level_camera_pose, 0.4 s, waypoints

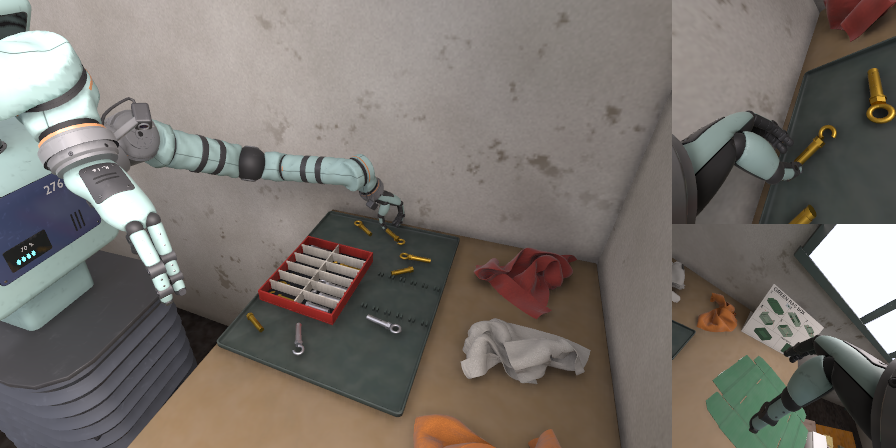R -203 256 316, 0 100 0, 68 0 -73, 81, tips 13 -10 103, 18 89 104, 3 90 105. L 123 601 888, 0 100 0, -90 0 -44, 23, tips 13 -22 104, 20 -57 105, 5 -57 106. Camera 1439, -2 56 83, 100 4 0
R449564329500600500568500427081t500500500i500500500m500500500 L531650472500600500410500456023t500500500i500500500m500500500

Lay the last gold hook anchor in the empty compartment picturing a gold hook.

L531656472500600500410500457023
